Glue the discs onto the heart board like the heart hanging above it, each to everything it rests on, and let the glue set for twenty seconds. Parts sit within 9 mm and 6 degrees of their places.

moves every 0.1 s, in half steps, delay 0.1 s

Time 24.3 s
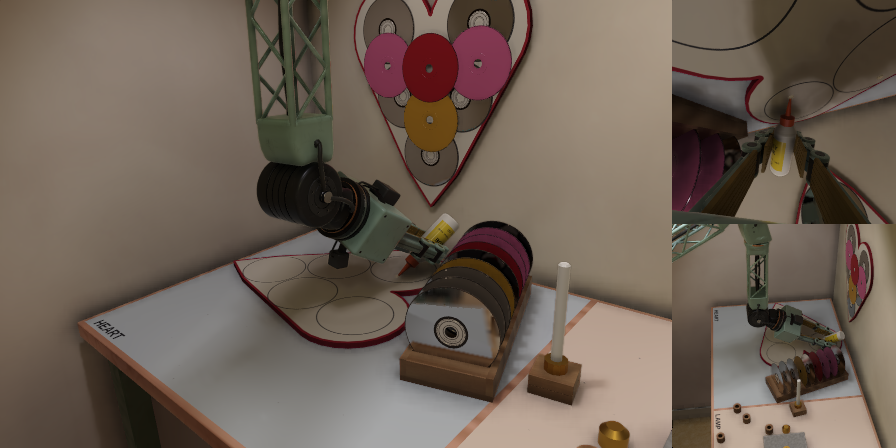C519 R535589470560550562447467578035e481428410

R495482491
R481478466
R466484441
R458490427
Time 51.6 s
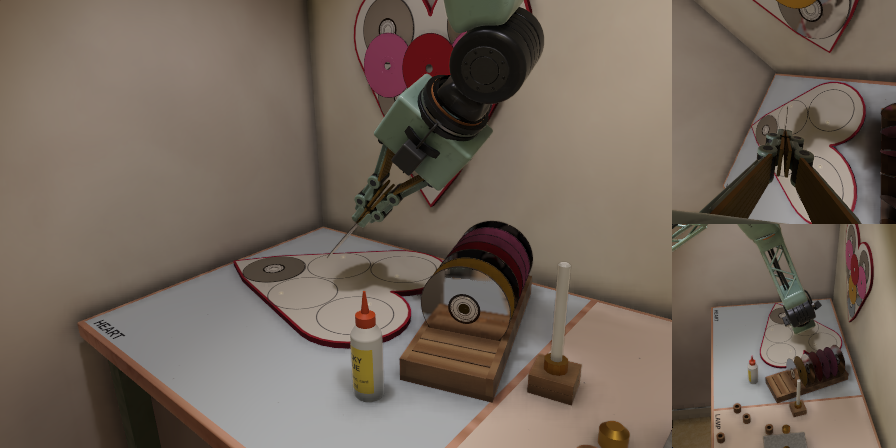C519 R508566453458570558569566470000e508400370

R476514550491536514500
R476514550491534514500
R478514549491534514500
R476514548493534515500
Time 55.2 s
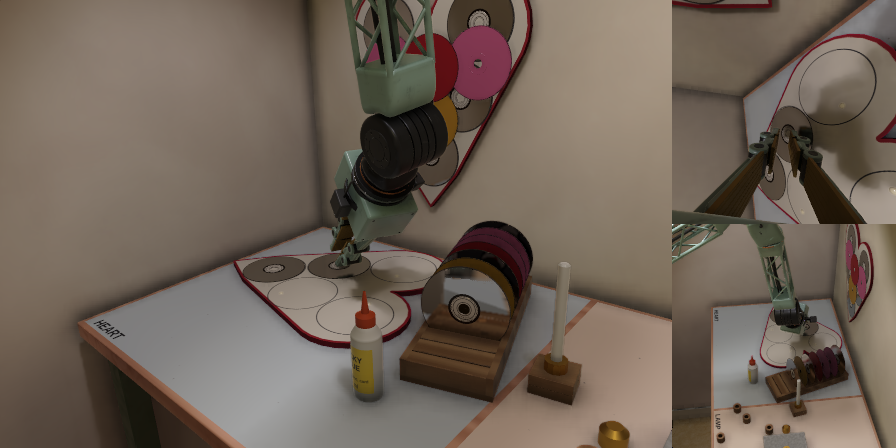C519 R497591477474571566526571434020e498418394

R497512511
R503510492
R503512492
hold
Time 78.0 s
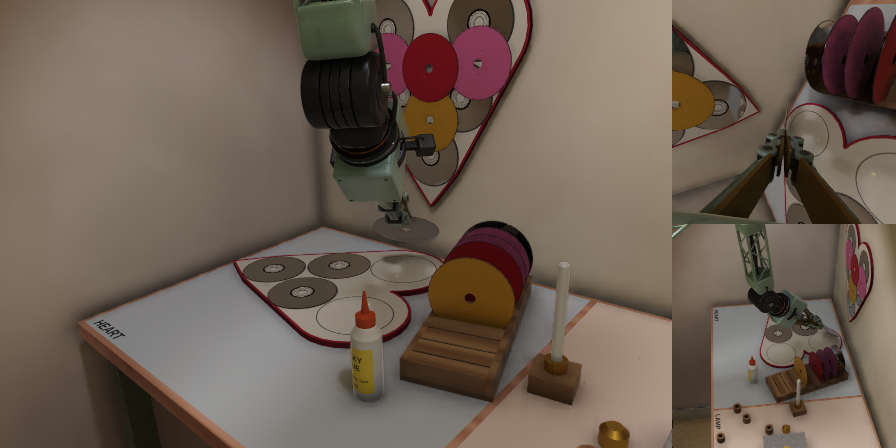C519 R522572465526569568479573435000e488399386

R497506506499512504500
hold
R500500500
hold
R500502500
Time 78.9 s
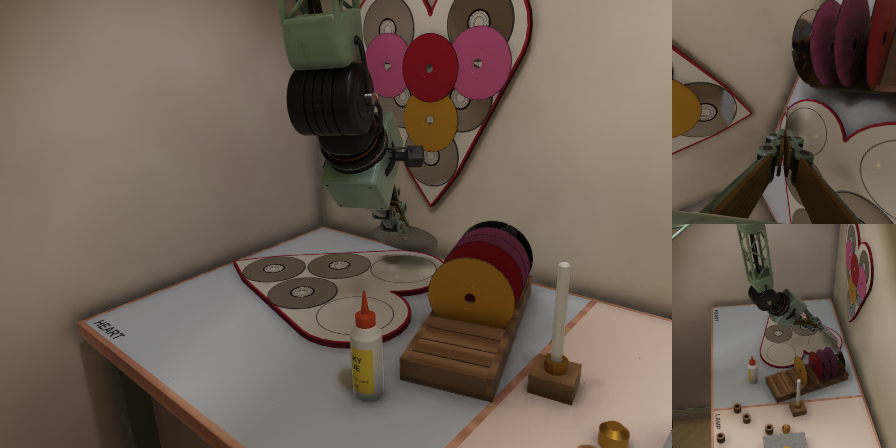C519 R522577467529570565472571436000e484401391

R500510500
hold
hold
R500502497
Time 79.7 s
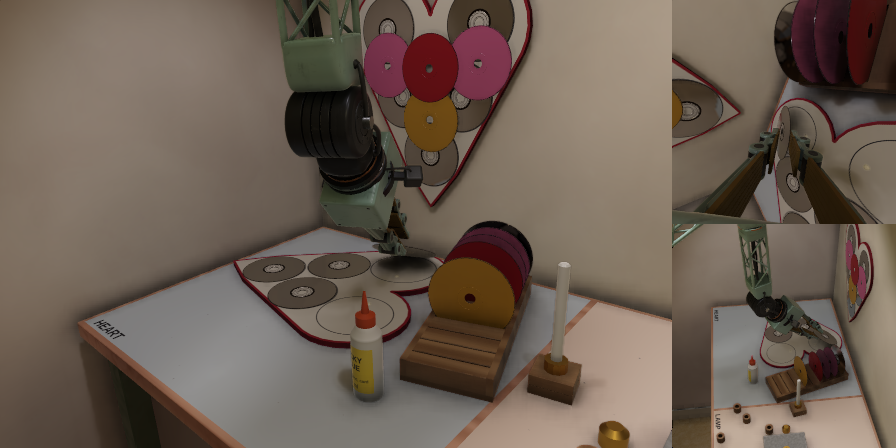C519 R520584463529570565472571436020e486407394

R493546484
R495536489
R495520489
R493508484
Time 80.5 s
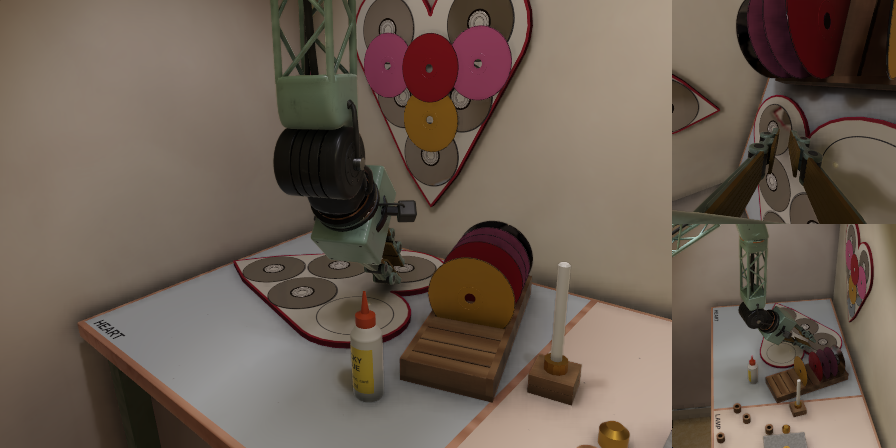C519 R517592456529570565472571436020e490415397

R519490543
R531494573
R537502584
R531506573
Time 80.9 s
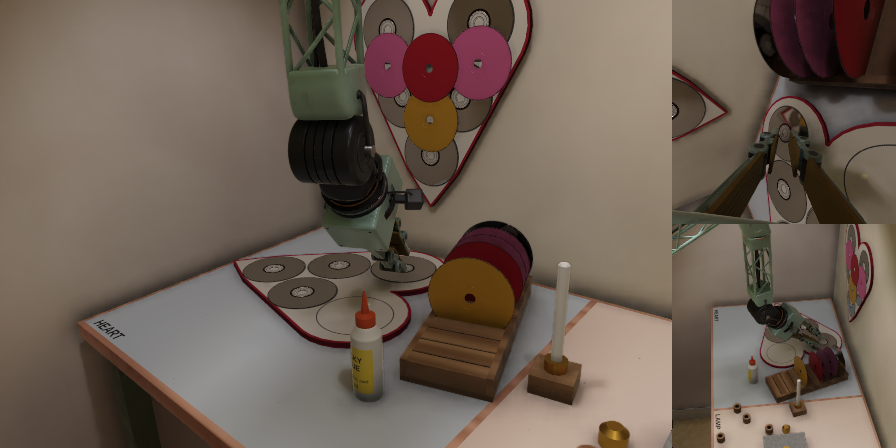C519 R522591467529570565472571436020e489414397

R519510540
R504512510
R496510493
R497510491
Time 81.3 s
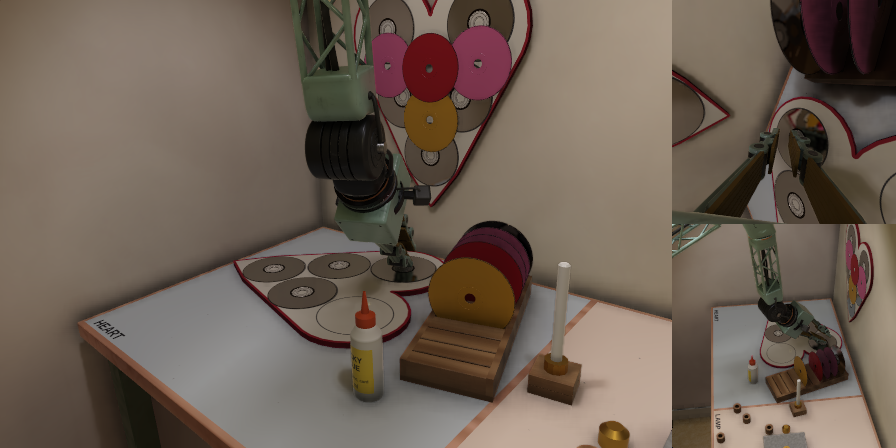C519 R525593474528571565472571435020e489417400

R499510496
R500504497
hold
hold
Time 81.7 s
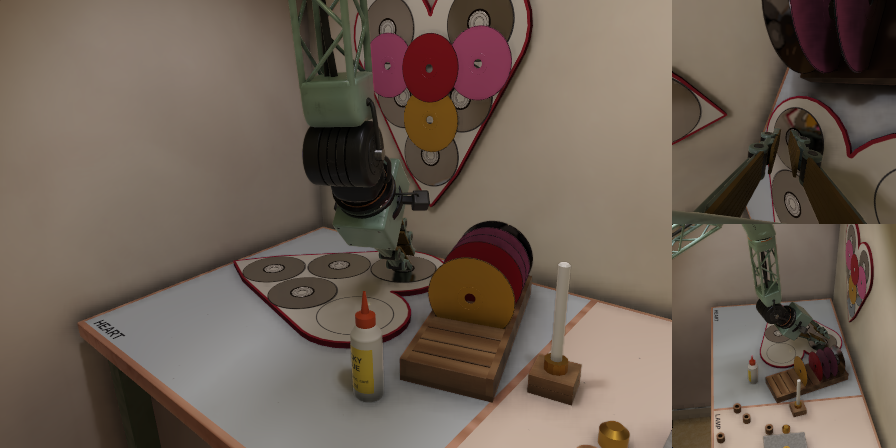C519 R524594473529570565472571436020e489418400

R503490503
R503478506501502501500
R504470501506512503500
R504474496508524506500
R506476492511532506500
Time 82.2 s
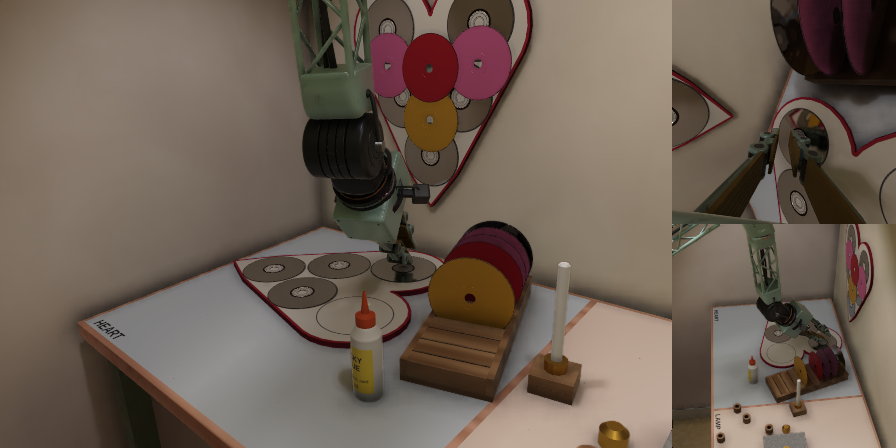C519 R525590473530569565469572438020e488416399

R507478493513534507500
R509480492515536507500
R509482492515536507500
R509484492514536506500
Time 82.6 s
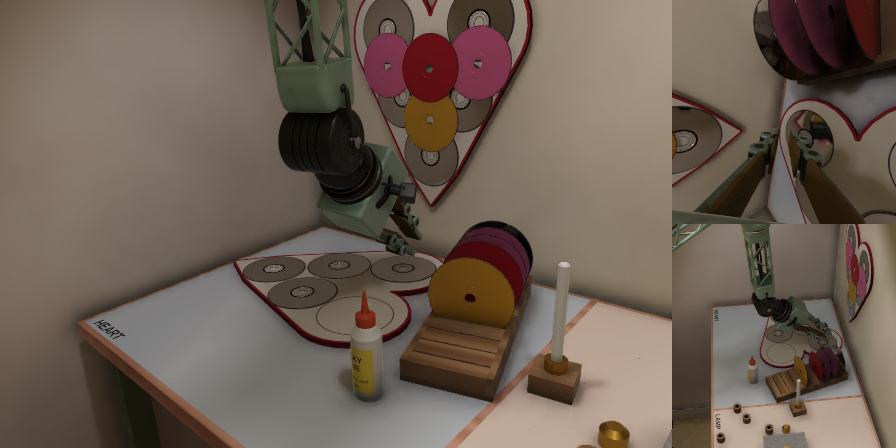C519 R527586472541566563452574454020e482414401

R510484493513536507500
R510486493513538507500
R509486495514538506500
R509486495514536506500
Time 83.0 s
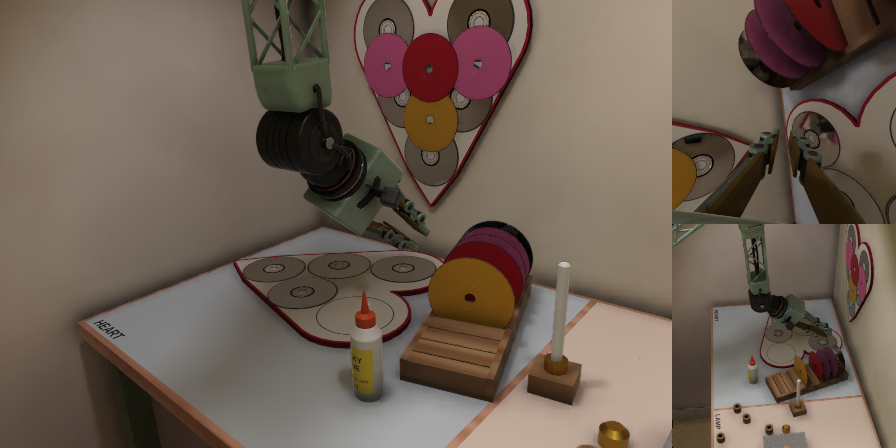C519 R529582470552563558438574475020e476413404

R510486493514536506500
R510486493513538507500
R509488495513538507500
R510486493513536507500
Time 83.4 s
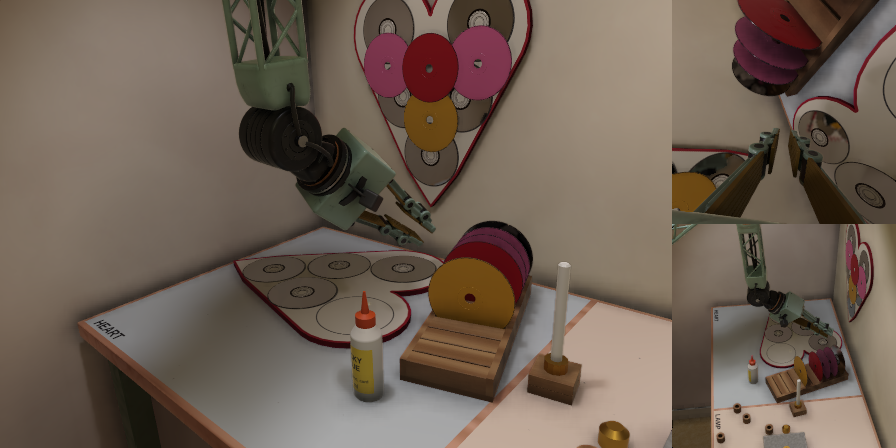C519 R531580468562561550430572500020e470412407

R511486492514536506500
R510486493513536507500
R507488493513536507500
R509488492513536507500
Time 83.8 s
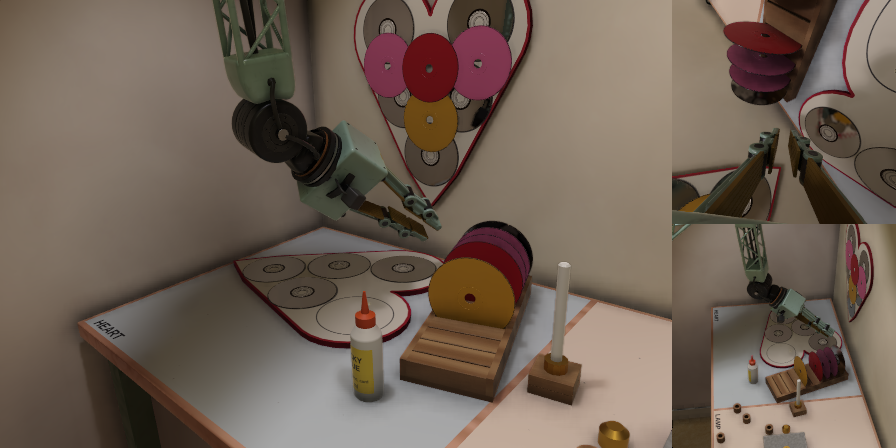C519 R533577467569560540429566524020e464411408

R510488493513536507500
R510488493513536507500
R510486493513536507500
R509488492513536507500
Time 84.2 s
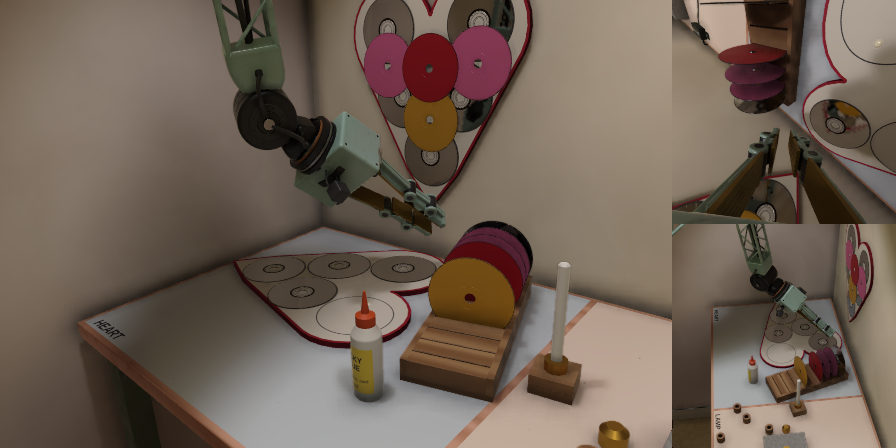C519 R535574465574561527434558548020e460410409

R509488492514536509500
R510488493514536509500
R511488492513536507500
R510488493513536507500
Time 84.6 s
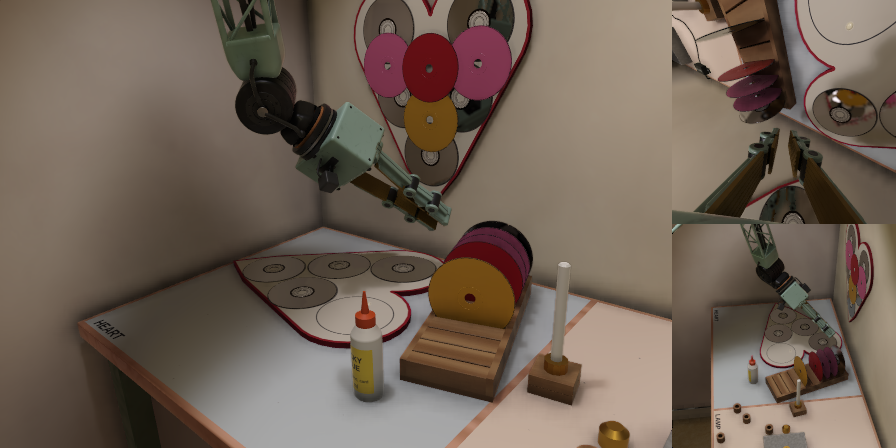C519 R537572463576564514446548569020e458409409

R510488493513534507500
R511488492514534509500
R511490492514534509500
R511488492514536509500
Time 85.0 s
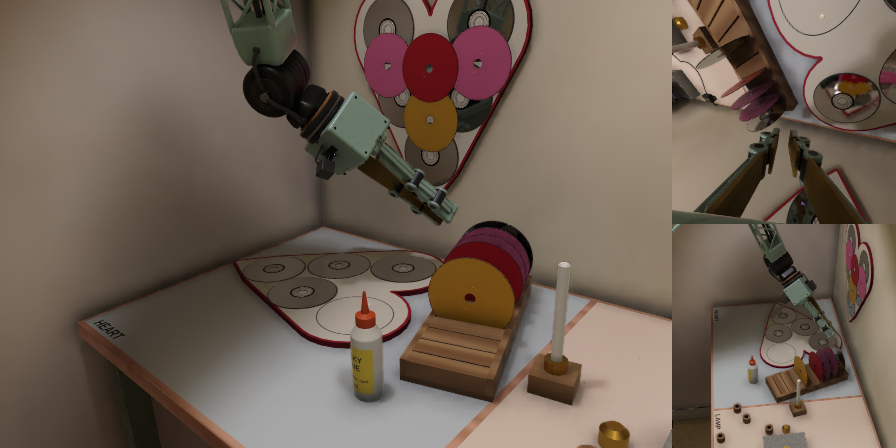C519 R539569462574568502463538585020e458408408

R511490492514536509500
R511488492514534509500
R511490492513534507500
R511488492513534507500
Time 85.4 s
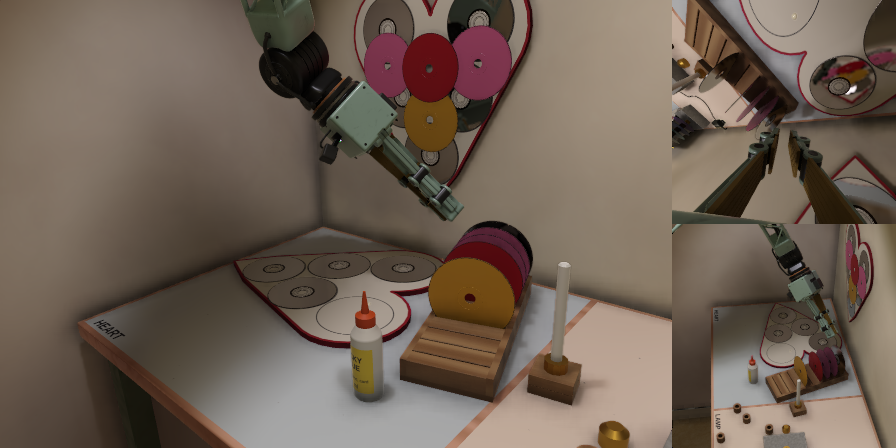C519 R541567460568572491484527595020e461407407

R511492492514536509500
R511490492514536509500
R511490492514534509500
R511492492514534509500
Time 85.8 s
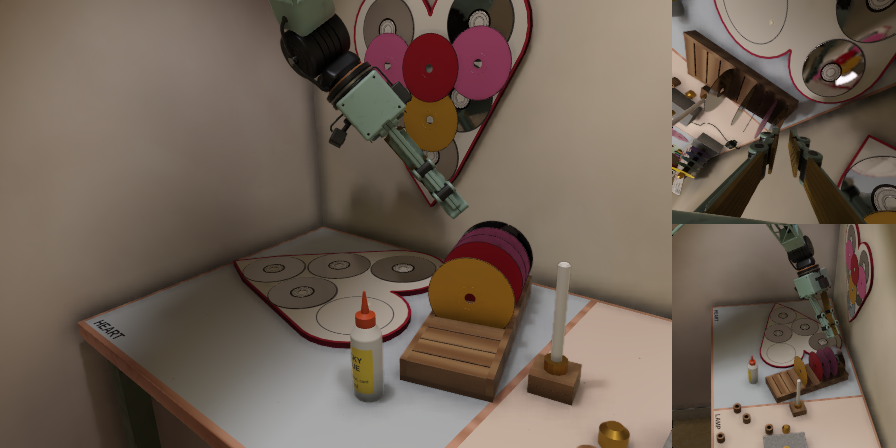C519 R543565458560578482508517598020e464407405

R511492492514534509500
R511494492514534509500
R511496492514534509500
R511498492513528507500
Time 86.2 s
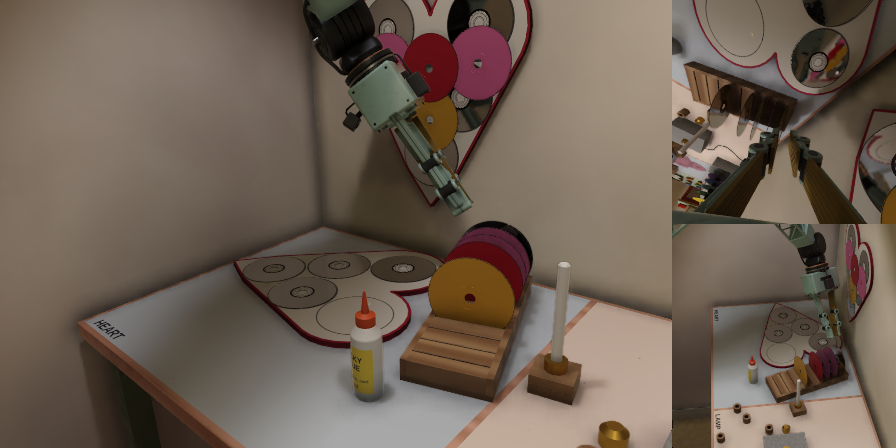C519 R546563457550583476531508595020e469407403

R510500493508522506500
hold
R500500500501504501500
hold
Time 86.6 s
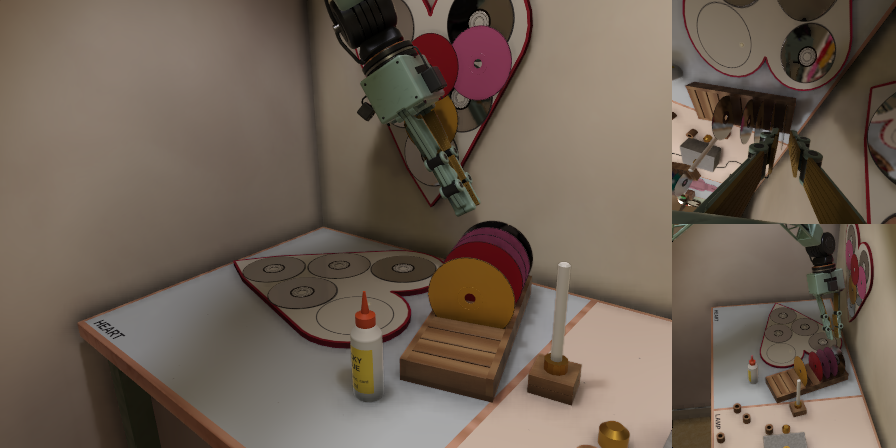C519 R548563455543587474546504589020e474407401

hold
R509518495
R517534489
R523544486
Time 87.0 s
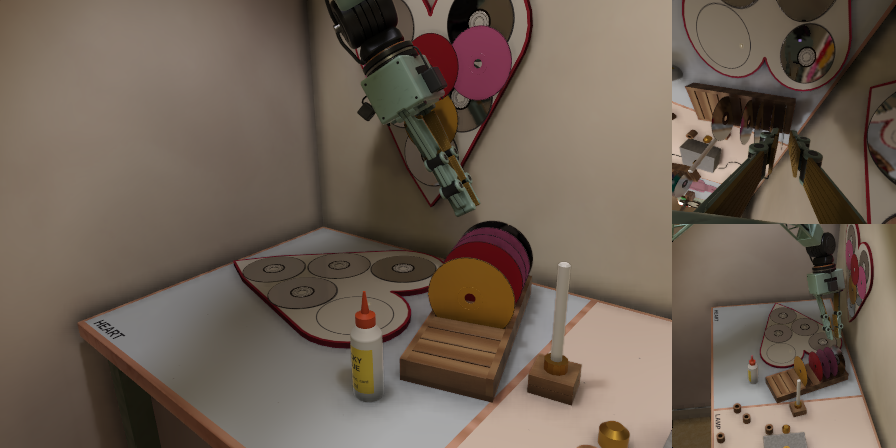C519 R548564455543587474546504589020e474408402

R520538489500500500480
R511524492
R504512496501498499500
R500502497
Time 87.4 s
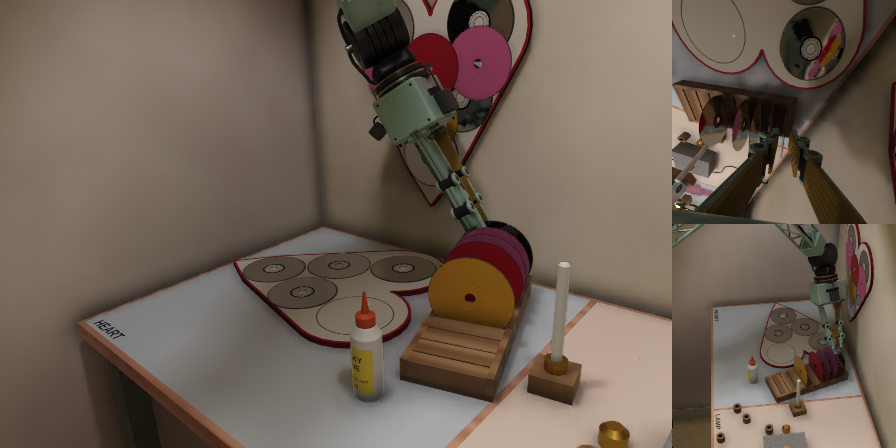C519 R552572453542587474546504589020e478413403

hold
hold
hold
hold
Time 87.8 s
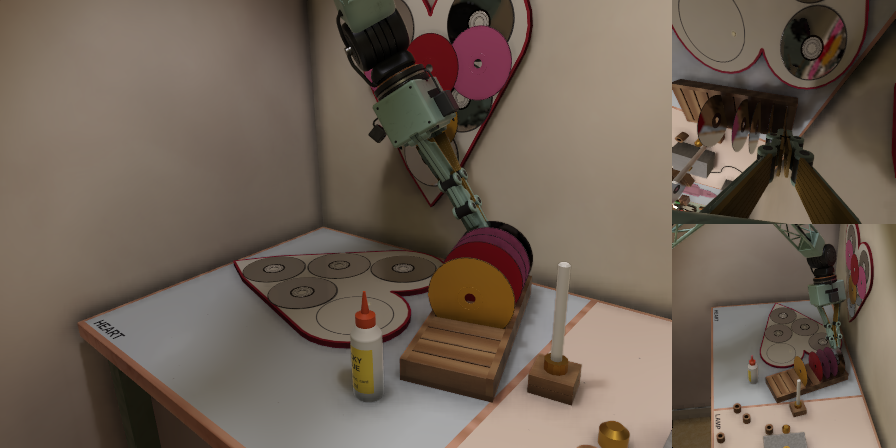C519 R552572453543587475545503589000e478412403

R500480500
R500454503
R494424506
R491414508499498501500
R481434512493488498500
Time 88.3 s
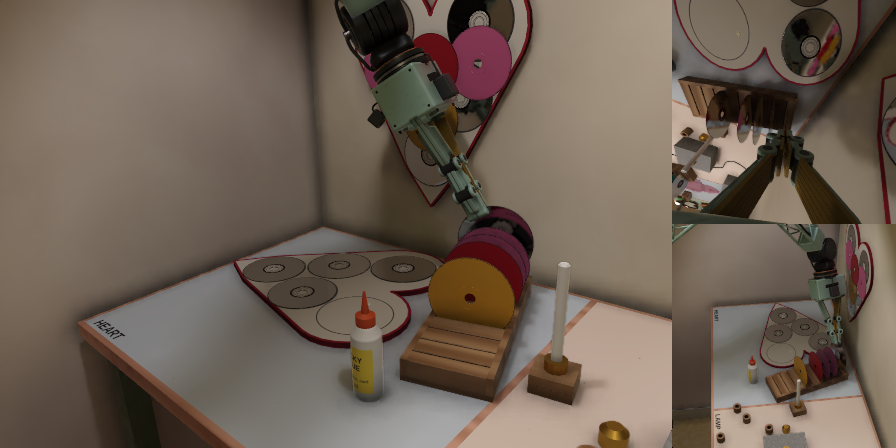C519 R552564453543587475545503589000e476407400

R474466514486474497500
R469492516480466494500
R466496516480466494500
R463498516483466494500
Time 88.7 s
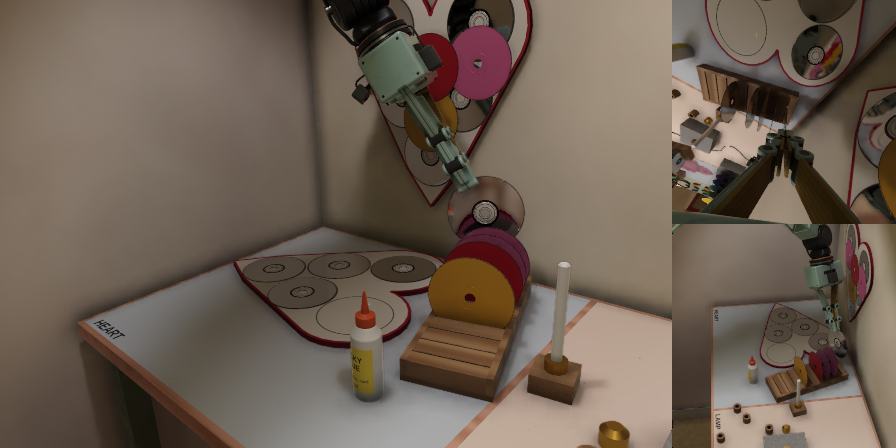C519 R547554456548584476530510595000e470401399

R462500515485466495500
R463502513483464497500
R462504512483466497500
R463506508483466497500
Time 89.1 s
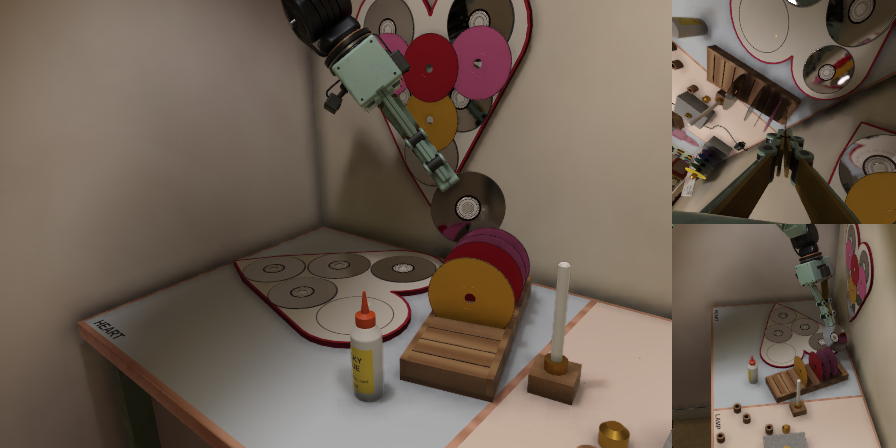C519 R539554459557580479506521598000e461400402

R462506506483466497500
R462506501483466497500
R463506499483466497500
R463508494483464497500
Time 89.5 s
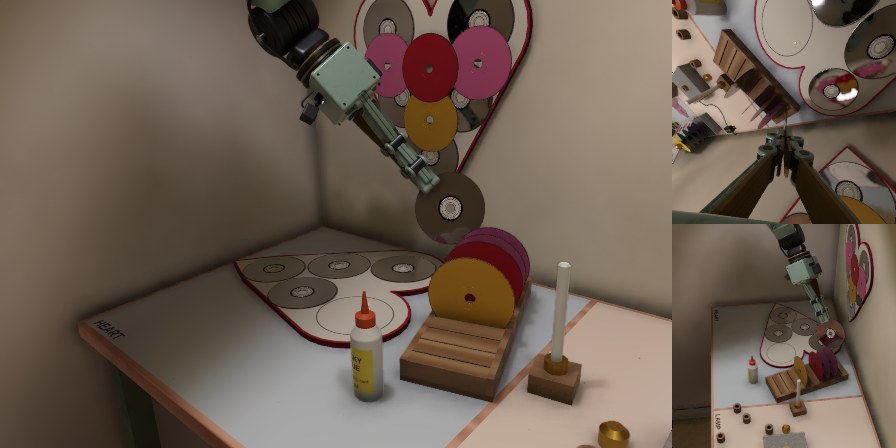C519 R531556460564576485483533593000e454399403

R465510489483466497500
R466510485483466497500
R469510482483466497500
R471512478483466497500
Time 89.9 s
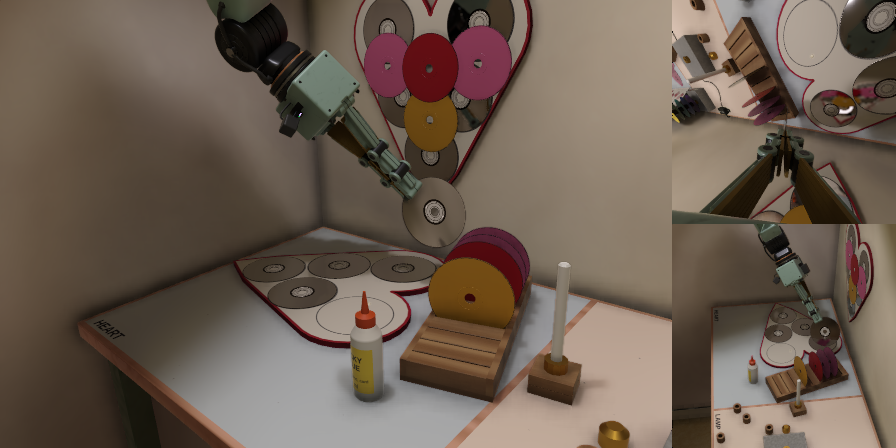C519 R524557458569572493462544581000e448396403

R471512475484466498500
R471512475482466498500
R471512473482466498500
R472514471483468497500
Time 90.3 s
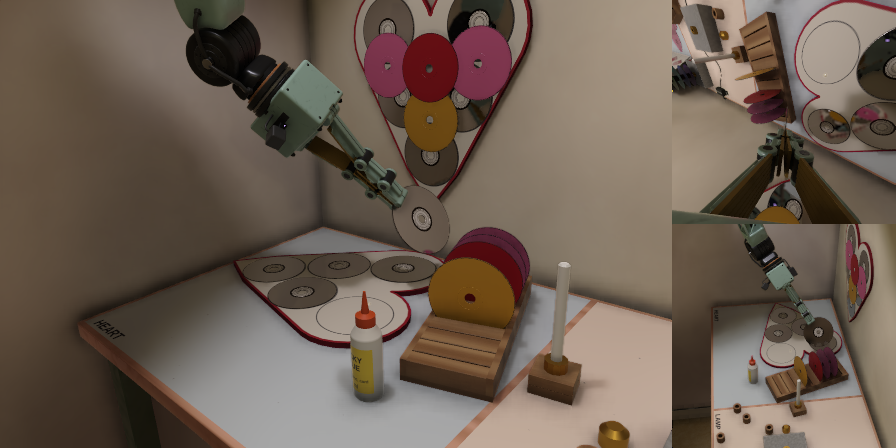C519 R518560454571570503444554563000e445394402

R474512470483468497500
R474512470482466498500
R474514470482466498500
R474514470483466497500
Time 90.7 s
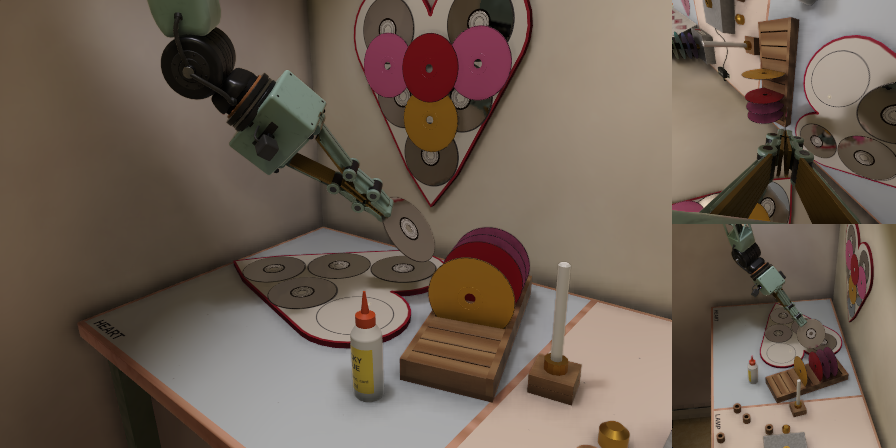C519 R512562448571569512433562541000e443392401

R474514470483466497500
R474514470483466497500
R474514470483466497500
R474514470483466497500
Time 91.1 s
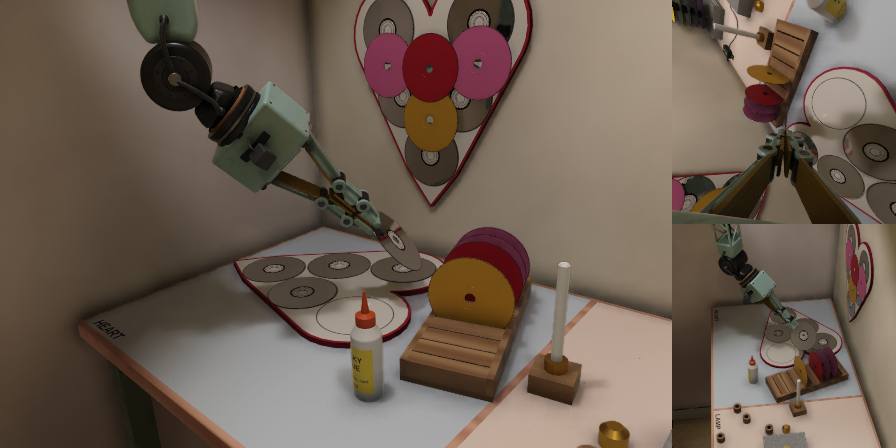C519 R506565441569569522428568515000e442391400

R475514468483466497500
R475514468482466498500
R475516471482464498500
R476516473483466497500
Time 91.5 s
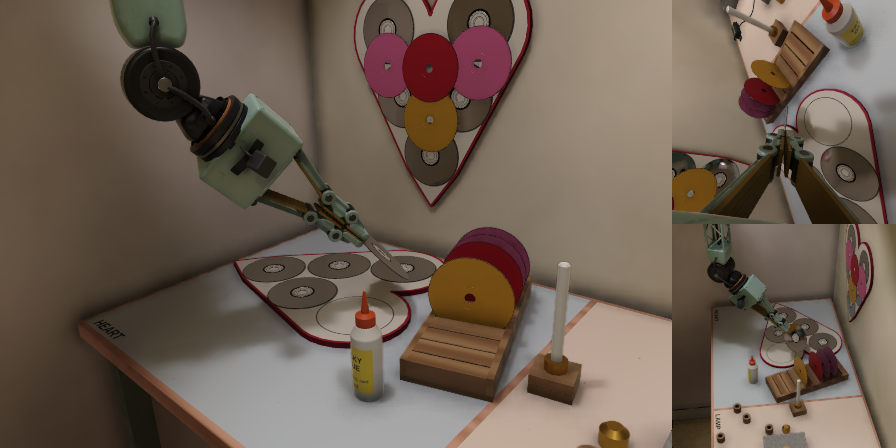C519 R501568435565570530430570488000e444391400

R478516474484466498500
R481516477486472500500
R488512484489478500500
R493508493494488500500
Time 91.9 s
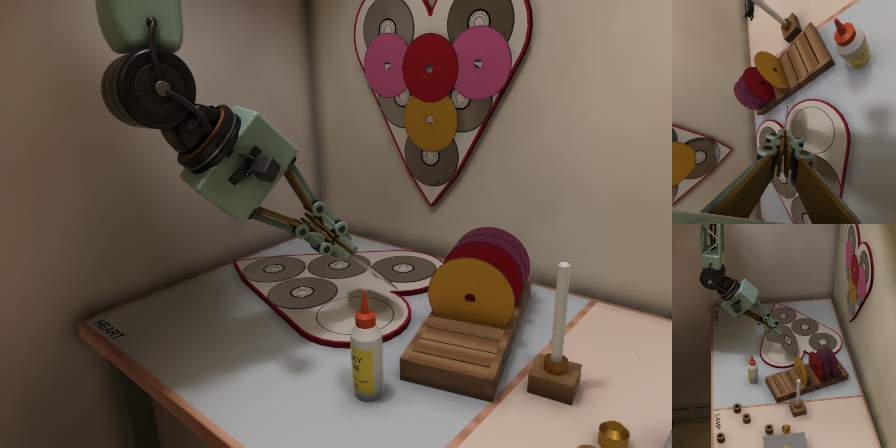C519 R496571430558572537437569465000e447392400

hold
hold
hold
R500516500
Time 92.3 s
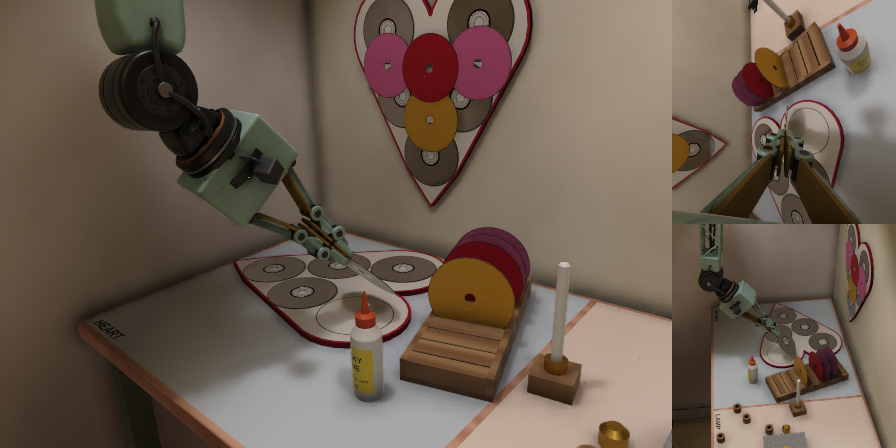C519 R495572429556573538439568459000e449392399

R500532500
R501534501501498499500
R500522500500498497514
hold
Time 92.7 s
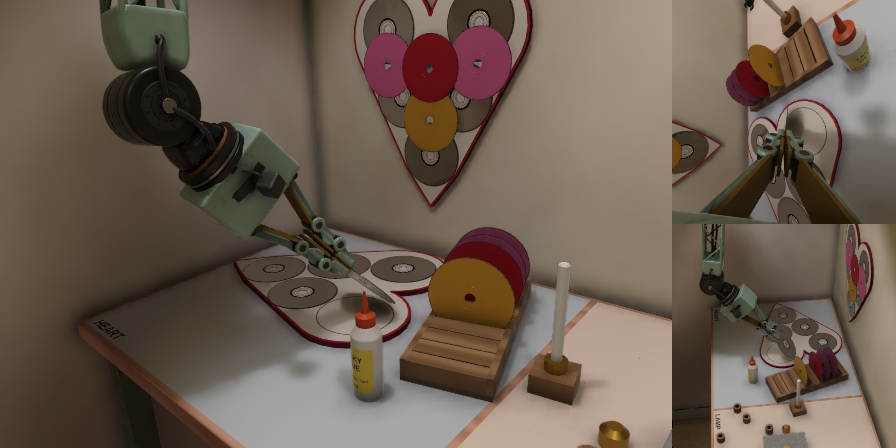C519 R495577429556573538439568459000e450397403

R500504500
hold
hold
hold
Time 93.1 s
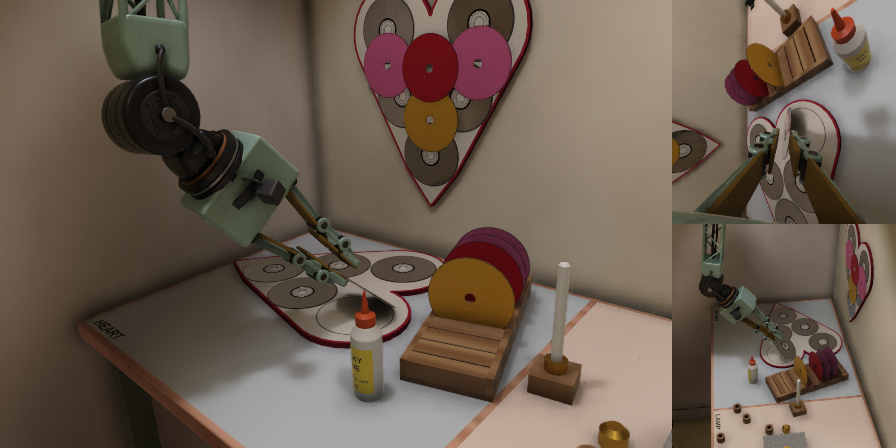C519 R495578429557573538440569459020e450399405

R497502500
R486520491
R475540483
R471554481
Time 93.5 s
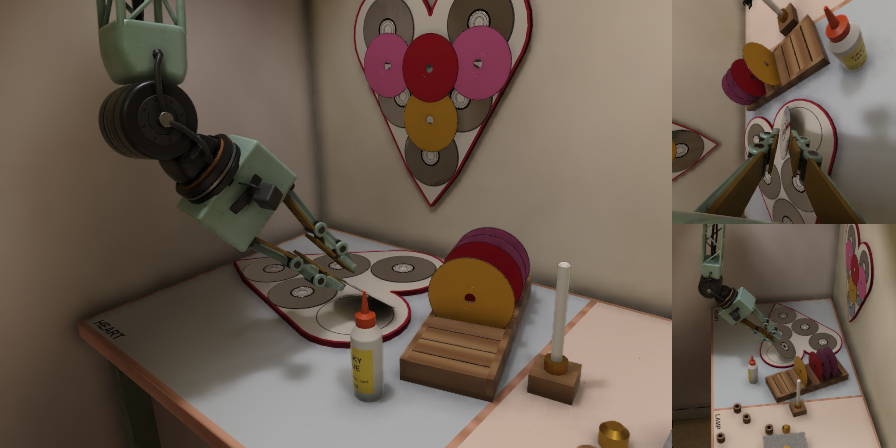C519 R494581428557573538440568459020e449400406

R476556484
R483550488
R490540493
R490522493
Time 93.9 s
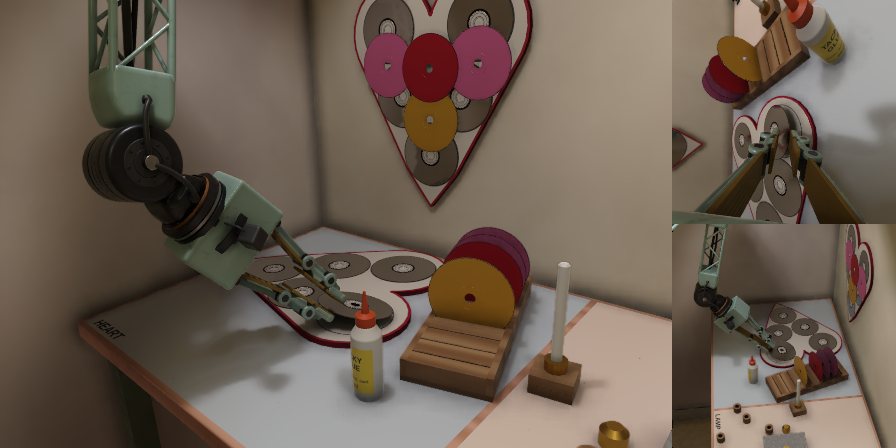C519 R489591425557573539440569459020e447413415

R485508490
R480498485
R480494488
R493490496
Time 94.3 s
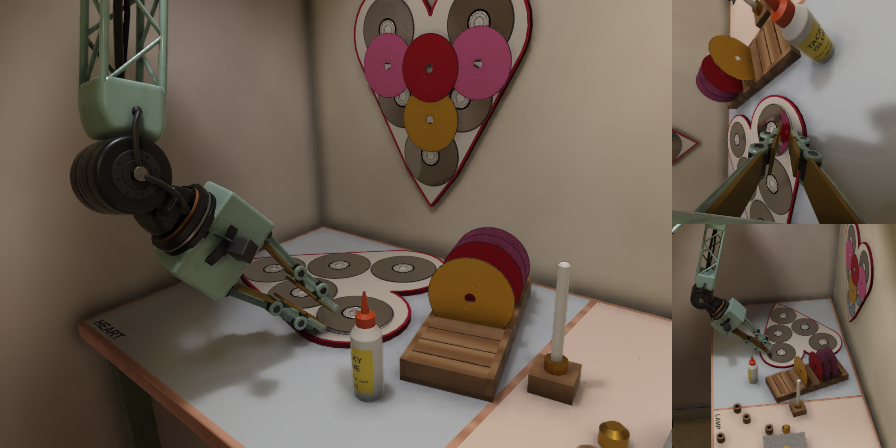C519 R486593422557573539440569459020e445417418

R510486507
R540490528
R566494545
R577502551500500503500
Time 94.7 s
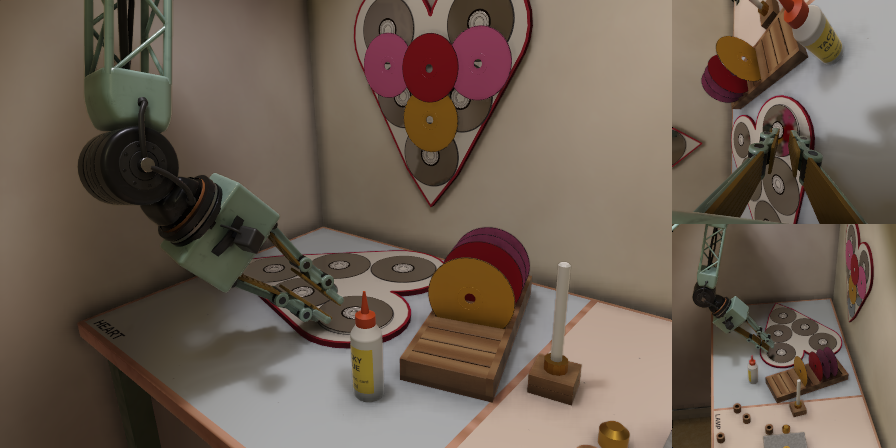C519 R490591426557573538440569459020e446414416

R568506545
R538510525
R508512506
R492510497
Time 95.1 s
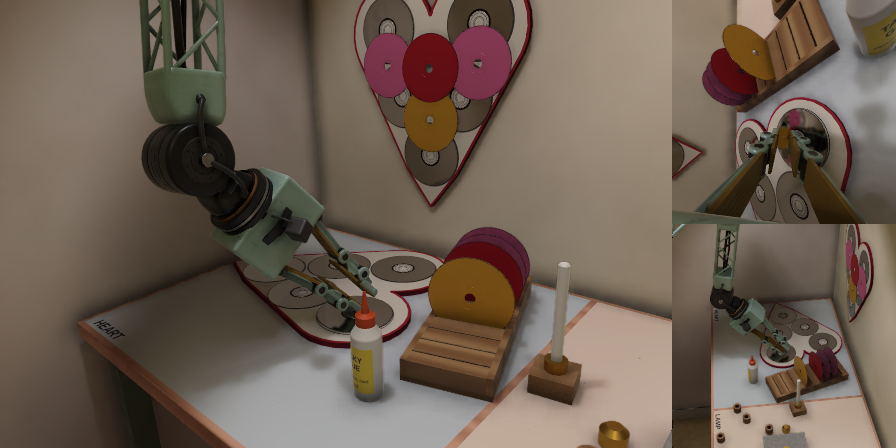C519 R502593433556574538439568459020e458412411

R492510494
hold
R497506497
hold
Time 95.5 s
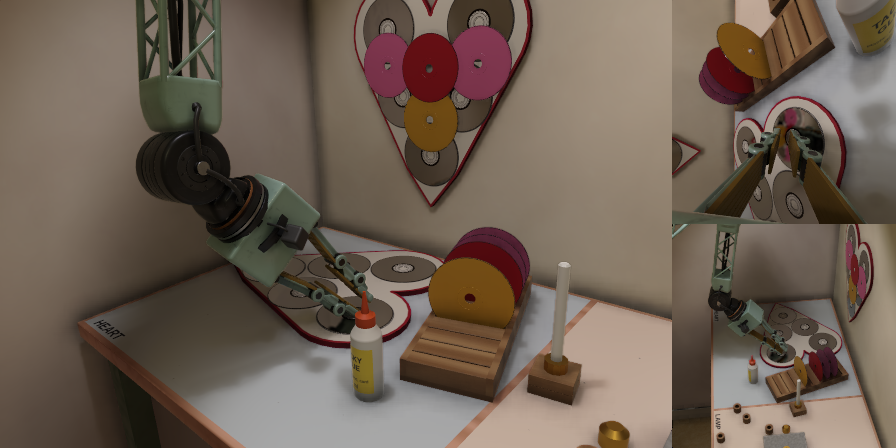C519 R500594432556573539439568459020e457415413

R500502500
R501498501
R504488501
R508476503499498499500
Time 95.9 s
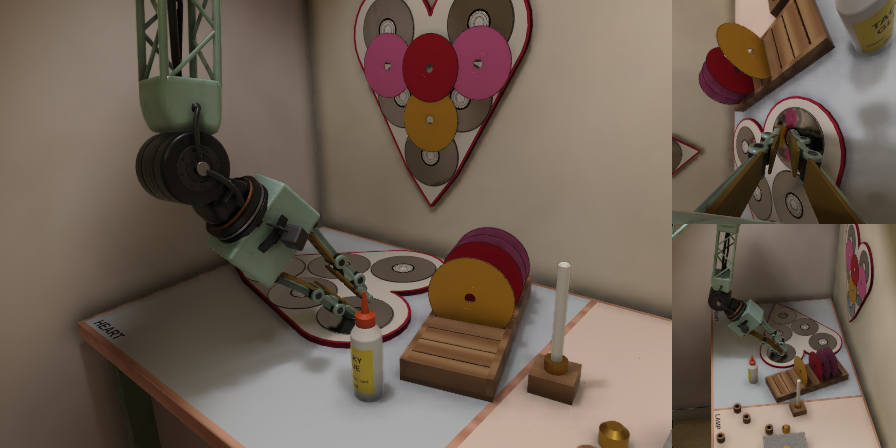C519 R500594432556573539439568459020e457415413

R516462502499490490500
R523454500499482482500
R530448499499476476500
R533446499499472473500
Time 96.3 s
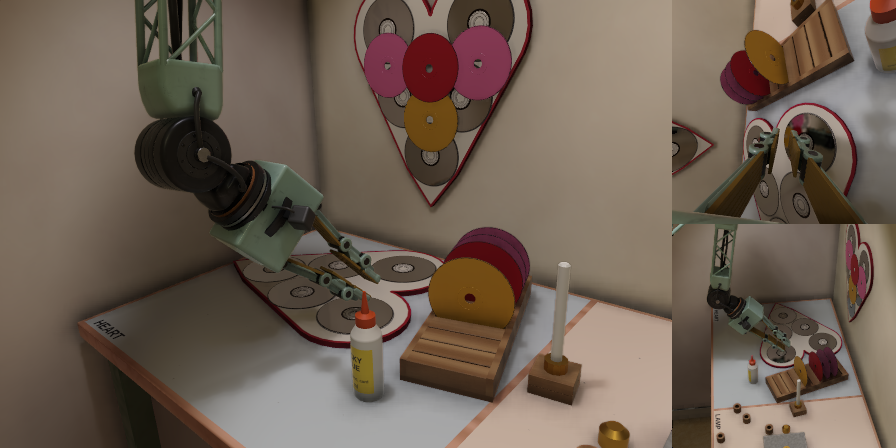C519 R504586433559569543449572453020e459410410

R535446496498470472500
R537446498499470470540
R538444496499472470540
R538444496499472470540
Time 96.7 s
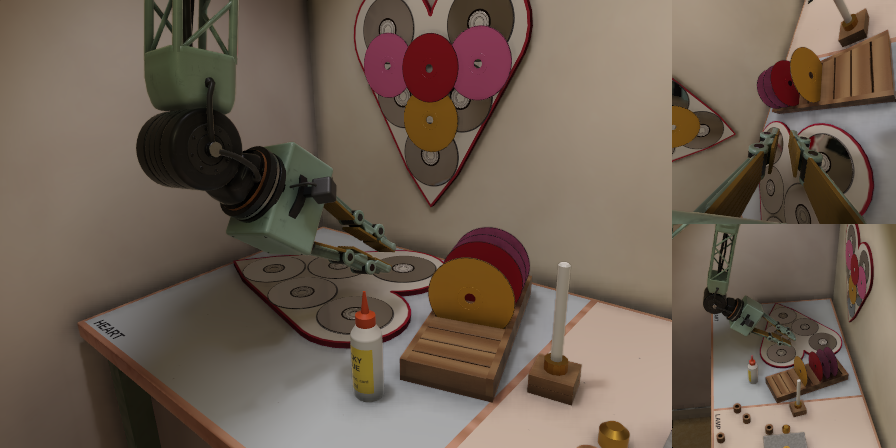C519 R511575432561559554474578443024e467408405

R540446495499470470540
R541448494501470472536
R541450491501470472500
R540452489501470472500
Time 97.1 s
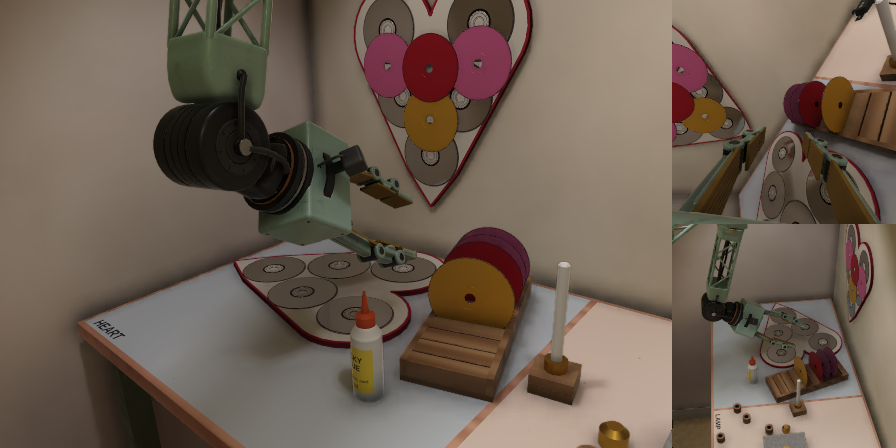C519 R519564431559549564501579439080e479407398

R541458485501468472500
R541464480502468470500
R539470474502468470500
R537474470501468472500
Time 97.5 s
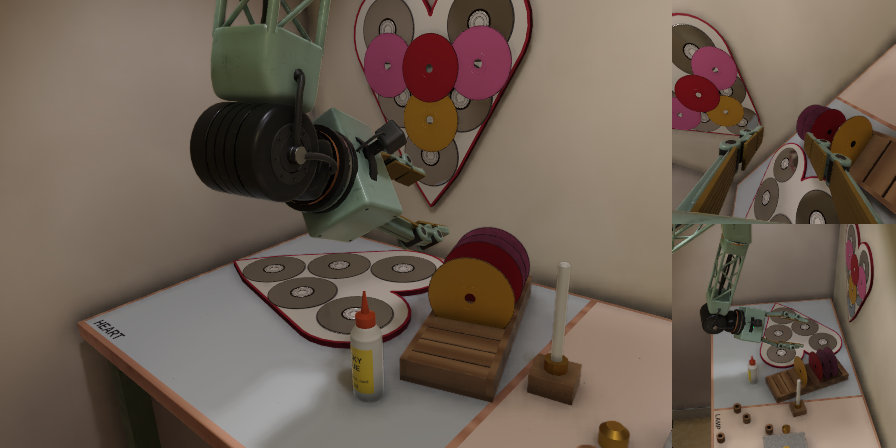C519 R527555427553539575530575440080e497407387

R533480460501468472500
R526488450501468472500
R519498442501468472500
R510506435499468473500
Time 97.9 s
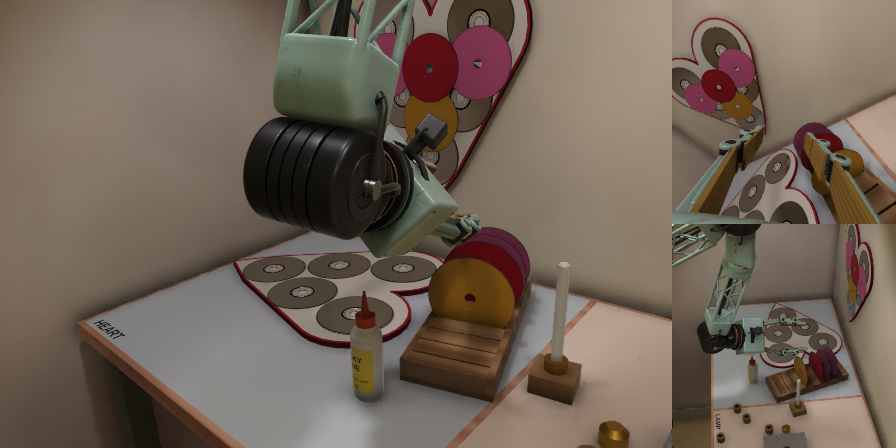C519 R533552419544531584555565448080e518411370

R503512428500466475500
R494516422500466475500
R489518416499466473500
R480520416499466473500
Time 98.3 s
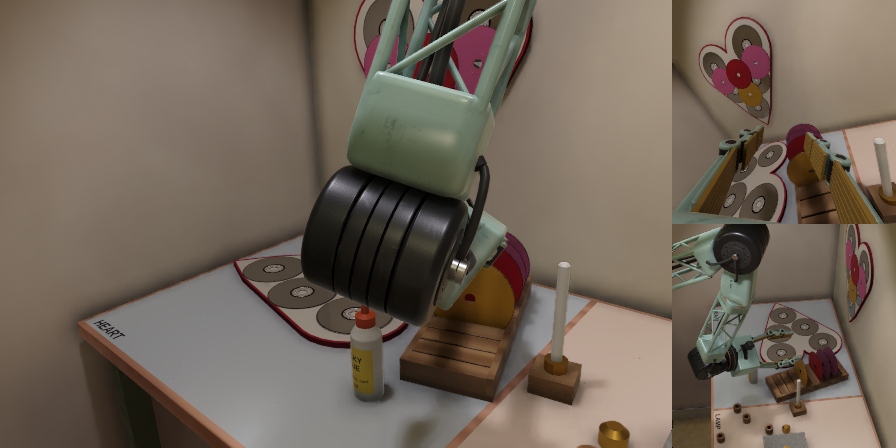C519 R533554404531526592576551460080e540420347

R476522415499466473500
R472528416499466473500
R465532420498466474500
R459536423498466474500
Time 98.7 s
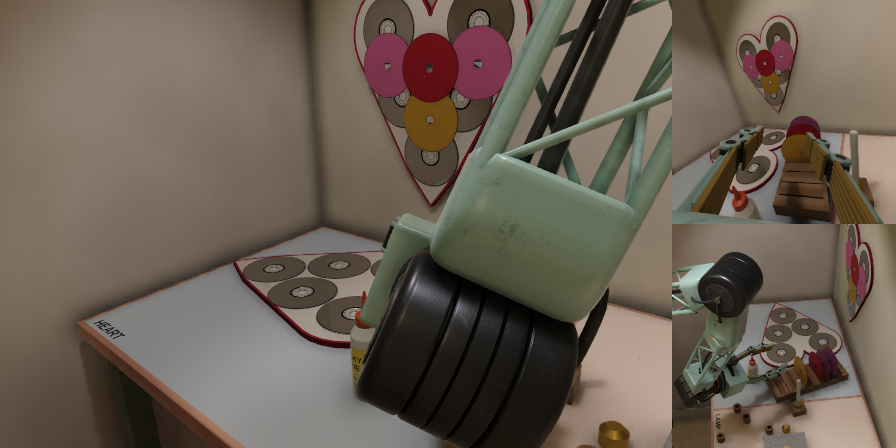C519 R528559387516522596591533477080e556430320

R448542428498466474500
R439550437495466474500
R433556451495468474500
R431556463495468474500
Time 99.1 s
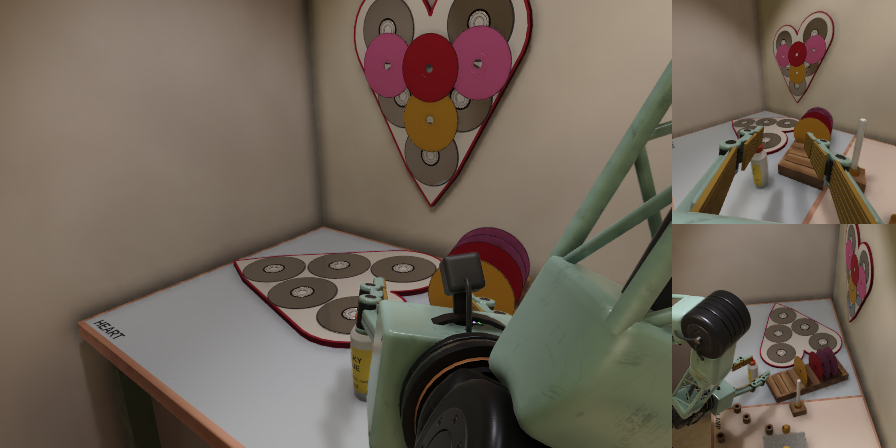C519 R517568373500522597599514497080e565440298

R442552478496472479500
R458538488496478484500
R476522495496486493500
hold
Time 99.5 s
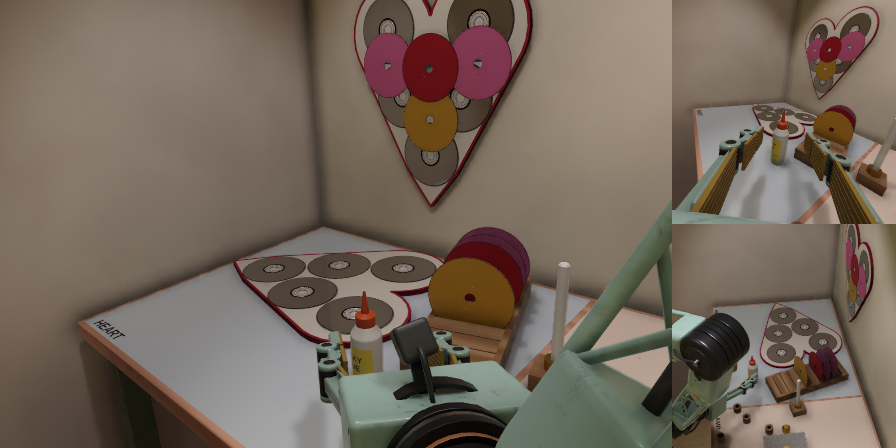C519 R506577369488524596599500512080e569451292

R500500500497496500500
R500500500
R499502504
R495516530
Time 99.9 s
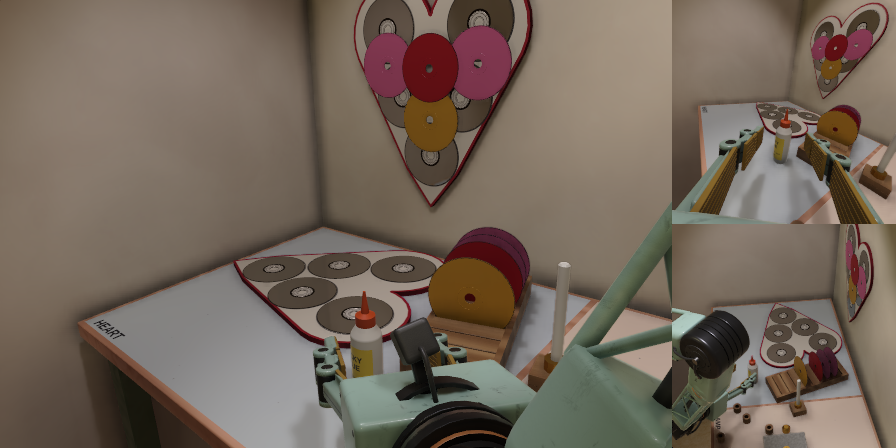C519 R506578369486525596599500514080e568449292

R493530556
R490538573
R493536568500502500460
R495526549500502500460
